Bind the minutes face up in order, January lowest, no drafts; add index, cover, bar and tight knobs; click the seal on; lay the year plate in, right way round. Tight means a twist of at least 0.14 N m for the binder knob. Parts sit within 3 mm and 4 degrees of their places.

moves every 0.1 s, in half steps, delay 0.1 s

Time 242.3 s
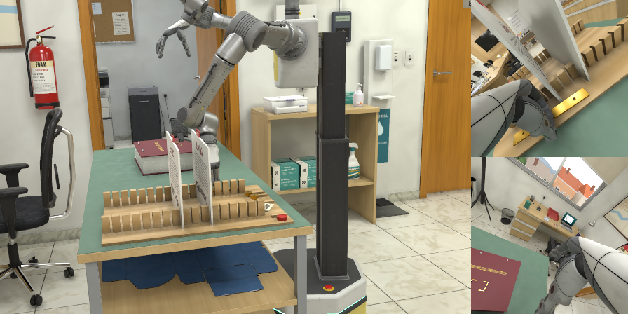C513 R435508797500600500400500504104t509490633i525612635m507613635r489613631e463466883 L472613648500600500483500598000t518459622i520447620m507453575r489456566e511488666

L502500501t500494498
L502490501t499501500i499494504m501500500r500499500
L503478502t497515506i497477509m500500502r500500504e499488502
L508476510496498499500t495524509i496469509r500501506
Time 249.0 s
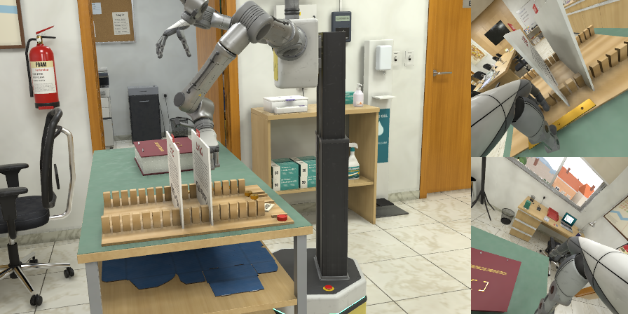C513 R435508797500600500400500504104t509490633i525612635m507613635r489613631e463466883 L472601652500600500473500596018t516473622i517425623m507454580r489456571e515482665

L502534497
L503552495e459532514
L504548498e465530512
L502534501
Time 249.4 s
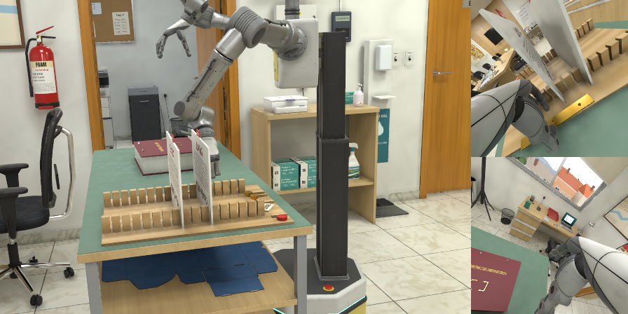C513 R435508797500600500400500504104t509490633i525612635m507613635r489613631e463466883 L472609651500600500473500596018t516473622i518425623m507453580r489456572e511485666

L503520502
L504510501
hold
hold
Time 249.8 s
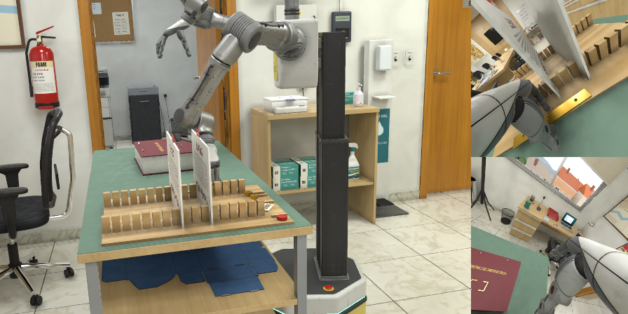C513 R435508798500600500400500504104t509490633i525612635m507613635r489613631e463466883 L472613651500600499473501596018t516473622i518426623m507453580r489456572e508489667

Lt500499500i499500501
Lt501496500i500503501
Lt501495500i500504501
L503502502t501495500i501504500
Lt501495500i501505500
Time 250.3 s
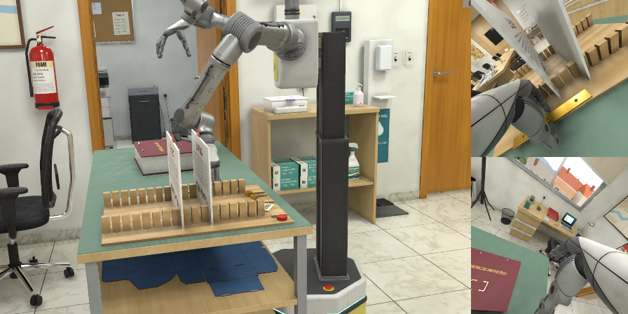C513 R435508797500600500400500504104t509490633i525612635m507613635r489613631e463466883 L472613651500600499473501596014t516470622i518428623m507453580r489456572e508489667

Lt501495500
Lt501495500i500504501
Lt500501500i500504501
Lt500499500i500500501
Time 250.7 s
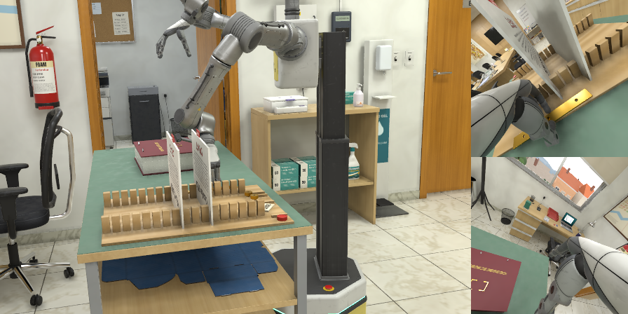C513 R435508797500600500400500504104t509490633i525612635m507613635r489613631e463466883 L472613651500600499472501596007t517465622i518432623m507453580r489456572e508489667

Lt500496499i500502499m500500499r500500499
Lt500494498i500503498m500500496r500500497
Li500504499
Lt500495499m500500497r500500497
Lm500500497r500500497
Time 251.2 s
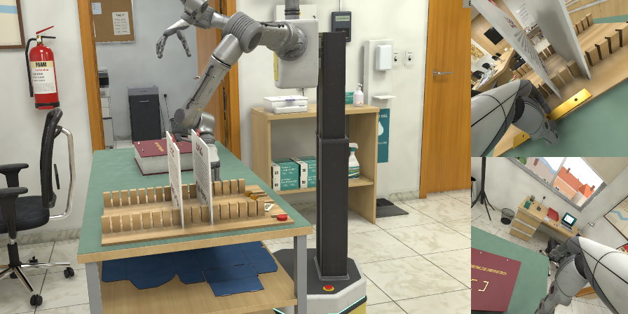C513 R435508797500600500400500504104t509490633i525612635m507613635r489613631e463466883 L472614651500600500472500596006t517465622i518432623m507453577r489456569e508489667

Lt500495499m500500497r500500497
hold
L501500503t500496499m500500498r500499498
L501498503
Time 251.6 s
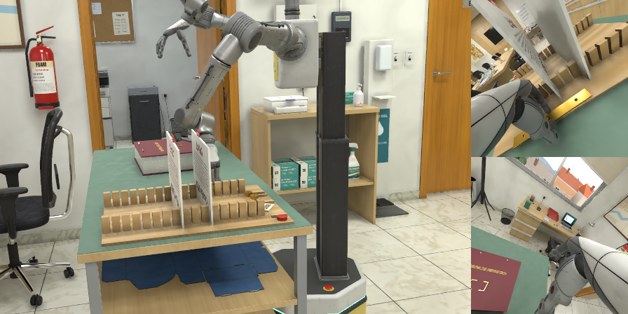C513 R435508797500600500400500504104t509490633i525612635m507613635r489613631e463466883 L472613651500600500473500596006t517464622i518432623m507453574r489456566e508489667

L501494503
L502492504
L503488502t500495498i501505498
L502482501t500494498i501506498m500500499r500500499
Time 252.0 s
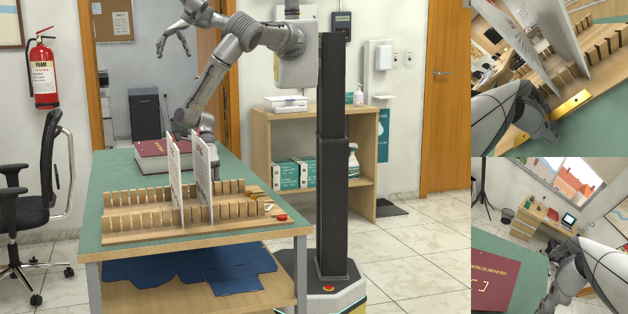C513 R434508797500600500400500504104t509490633i525612635m507613635r489613631e463466883 L472613651500600500473500596006t517464622i518432624m507453572r489455565e508489667

L502460501t500493498i501507498m500500498r500499498
L502432504t500492498i501508497m500499497
L504410512500502500500t500491497r500499498
L505402525500506500500t501491497i502509496m500499498r500499498
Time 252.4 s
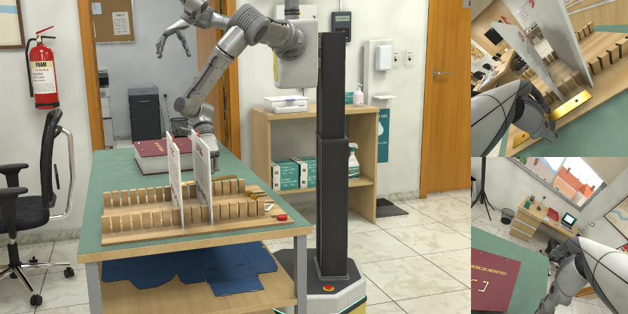C513 R434508797500600500400500504104t509490633i525612635m507613635r489613631e463466883 L472602651500600500473500596006t517464623i518433624m507452570r489454563e513483665

L508422556500516500500t501491497
L510448589500528500500t500491497m500500499
L510464606500532500500t500491497m500500499e497484505
L511468609501532498500t500491497r500500499e486486507
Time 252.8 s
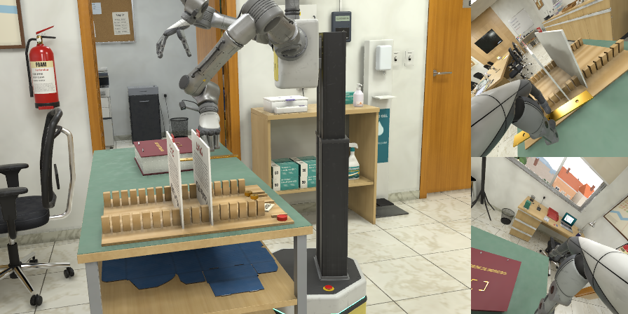C513 R435508797500600500400500504104t509490633i525612635m507613635r489613631e463466883 L473588665499600500488500599006t517464623i519433624m507451568r489454561e523475663

L511470609501534498500t500491497e480492508
L514470608501534498500t500491497e469494513
L506470608500534500500t500491497e457498517
L496474609500534500500t500491497e441500523
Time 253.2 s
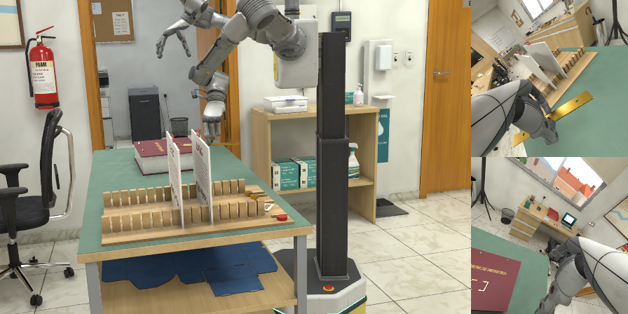C513 R435508797500600500400500504104t509490633i525612635m507613635r489613631e463466883 L475581688499600500513500599006t517464623i519433624m507451568r489454560e519472665

L485480608501534498500t500491497e425502532
L471484606501534498500t500491497e418504539
L459488603500534500500t500491497e411504549
L451492597500534500500t500491497e415504554
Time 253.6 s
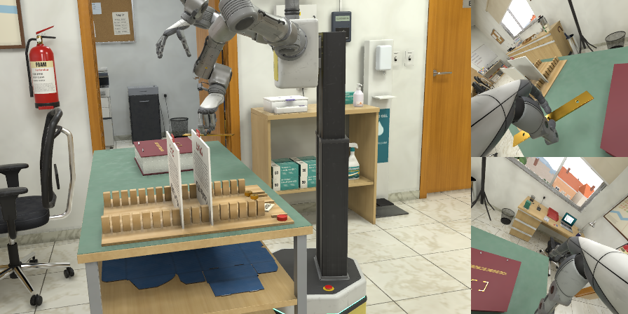C513 R434508797500600500400500504104t509490633i525612635m507613635r489613631e463466883 L470577711500600500538500592006t517464623i519433624m507451568r489454560e504473672

L440494592503534499500t500491497e424500555
L433498585503534499500t500491497
L424500576502536501500t500491497
L416500566502536501500t500491496
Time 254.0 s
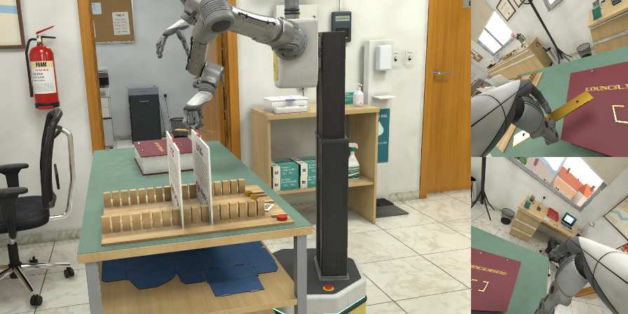C513 R434508797500600500400500504104t509490633i525612635m507613635r489613631e462466883 L456577730500600500560500580006t517464623i519433624m507451568r489454560e487473684

L406500557502534501500t500491496
L400502544501534503500t500491496
L397502534501534503500t500491497e476500528
L394502527502534501500t500492497e478500529
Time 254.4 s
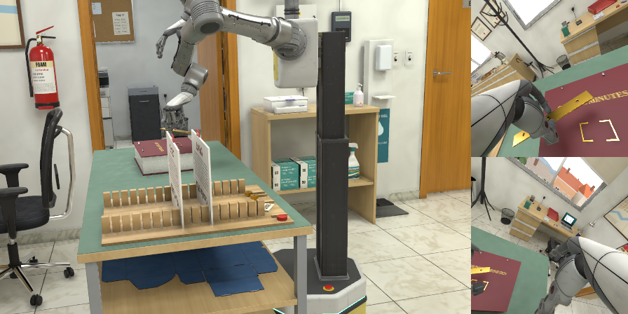C513 R434508797500600500400500504104t509490633i525612635m507613635r489613631e462466883 L435579741501600500579500561006t517464623i519432624m507451568r489454560e478474692

L394502525502534501500t500492497
L394502525501534503500t500491497
L403508521502530504500t500491497
L413516518502526504500t500491497
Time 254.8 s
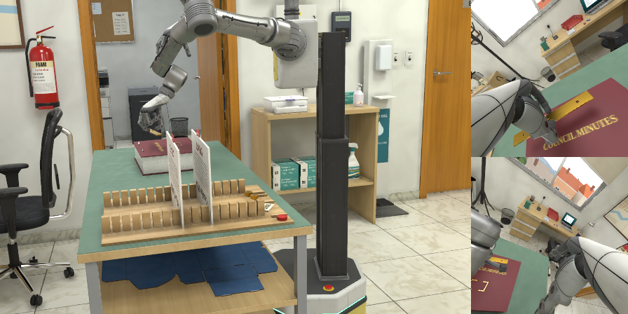C513 R434508797500600500400500504104t509490633i525612635m507613635r489613631e463466883 L412580747501600500592499540006t517464623i519432624m507451568r489454560e473475698

L443524510501518503500t500491497
L473528504501508503500t500491497
L494522498t501491497
L502512497501500503500t501491497
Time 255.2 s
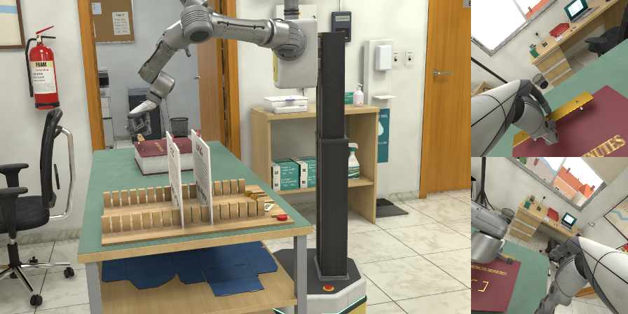C513 R434508797500600500400500504104t509490633i525612635m507613635r489613631e463466883 L401586750501600500596499529006t517464623i519433624m507451568r489454560e469480703

L503502499t501491497
Lt501491497
L502498501t501491496
Lt501491496
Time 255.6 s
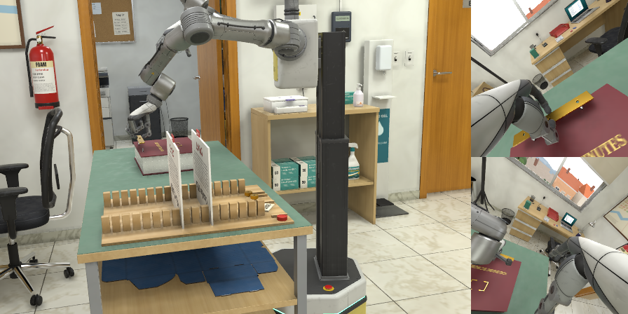C513 R435508797500600500400500504104t509490633i525612635m507613635r489613631e463466883 L401587749500600500596500529006t517464623i519433624m507451568r489454560e469482703

Lt501491496
Lt501492497
hold
L504502501500498500500
L506512502500496500500
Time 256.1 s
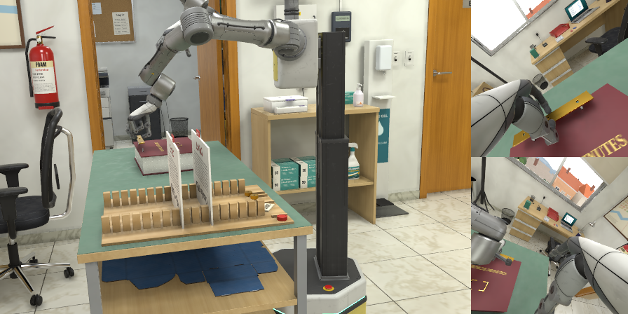C513 R434508797500600500400500504104t509490633i525612635m507613635r489613631e463466883 L401588749500600500596500529006t517464623i519432624m507451568r489454560e469482703

L505514503
L505510503
L503508502
L503508502
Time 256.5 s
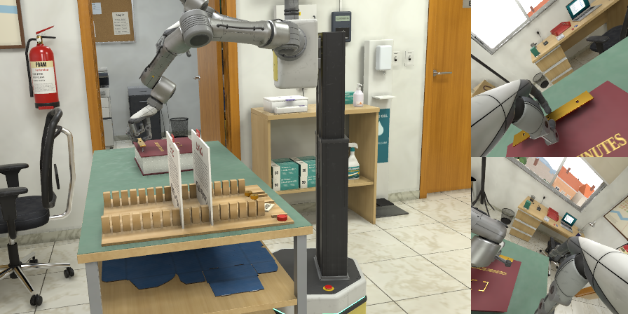C513 R434508797500600500400500504104t509490633i525612635m507613635r489613631e463466883 L402591749500600501595499531006t517464623i519432624m507451568r489454560e468484703

L503506502
L503506502
L502506501
L502506501
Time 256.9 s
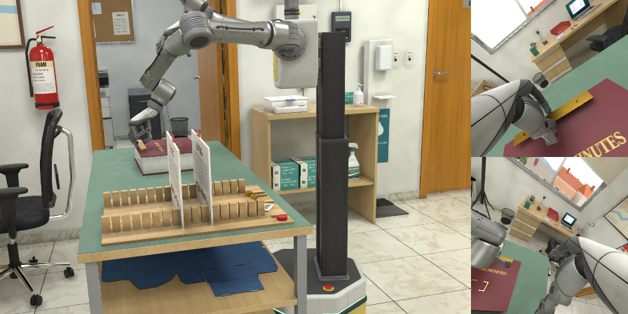C513 R435508797500600500400500504104t509490633i525612635m507613635r489613631e463466883 L402593749500600501595499531006t517464623i519432624m507451568r489454560e467486704

L503502502
hold
hold
L503502502
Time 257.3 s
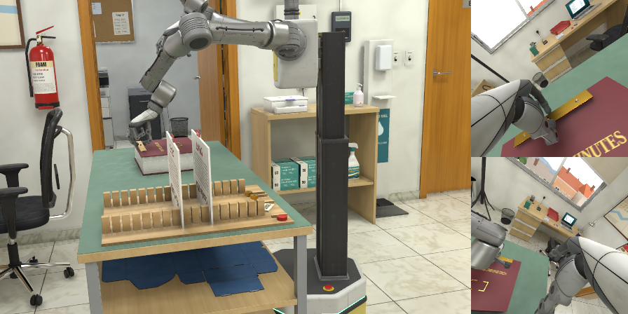C513 R434508797500600500400500504104t509490633i525612635m507613635r489613631e463466883 L402594749500600501595499531006t517464623i519432624m507451568r489454560e467487704

L503506502499502502500
L503506502
L503506502t501494498i501507497
Lt500498499i500502499
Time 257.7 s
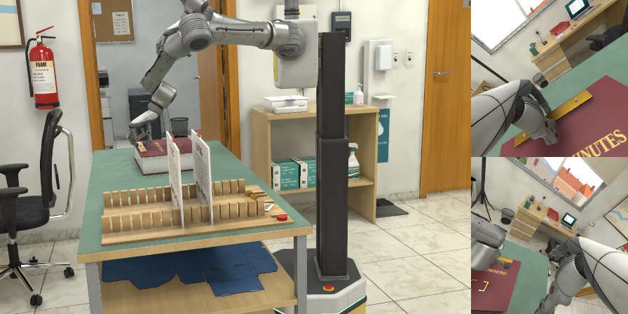C513 R435508797500600500400500504104t509490633i525612635m507613635r489613631e463466883 L402595749500600500595500530006t517464623i519432624m507451568r489454560e467487704

Lt500500501i500499500
Lt500501500
Li500498501
Lt500502500
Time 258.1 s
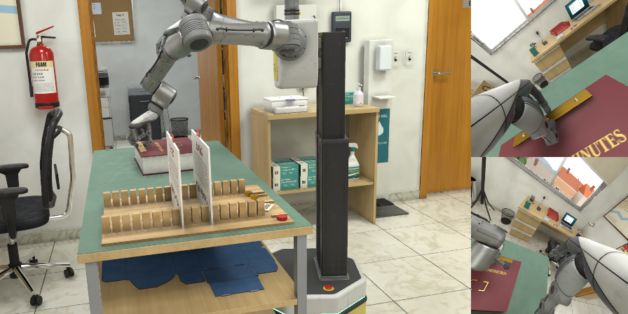C513 R435508797500600500400500504104t509490633i525612635m507613635r489613631e463466883 L402596749500600500595500530007t517464623i519432624m507451568r489454560e467488705

Lt499504500i499496500m500501502r500501502
Lt499508500i499494500m500501505r500502505
Lm500500506r500501506
Lm500500507r500501506
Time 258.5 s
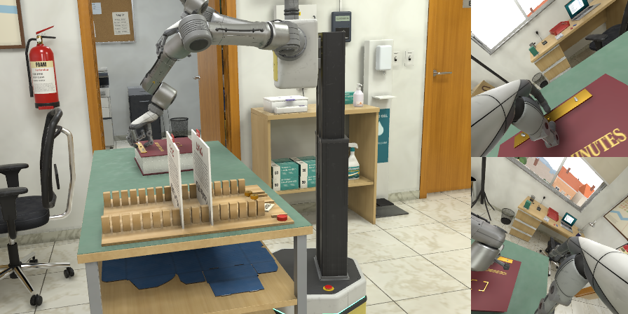C513 R435508797500600500400500504104t509490633i525612635m507613635r489613631e463466883 L402596749500600500595500530012t516468623i518428624m507452570r489455562e467488705

Li500500499m500500506r500501506
Lm500501505
L503494502m500501503r500501503
L503478502
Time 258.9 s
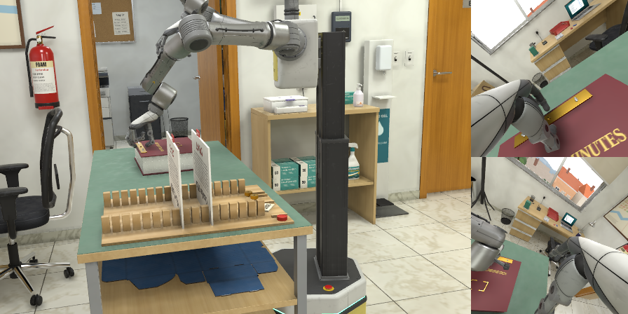C513 R434508797500600500400500504104t509490633i525612635m507613635r489613631e463466883 L402596749500600500595500530018t516473623i518425623m507453578r489456570e467488705

L502458501m500500501e503474499
L502452501e506466499
L504460501
L503476502
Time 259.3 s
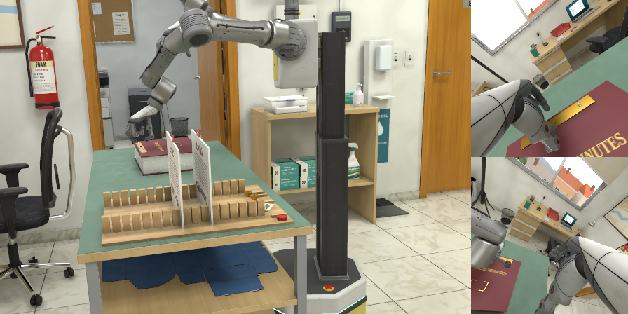C513 R435508797500600500400500504104t509490633i525612635m507613635r489613631e463466883 L402589749499600500595500530017t516473623i518426623m507453580r489457571e468483704

hold
hold
hold
hold
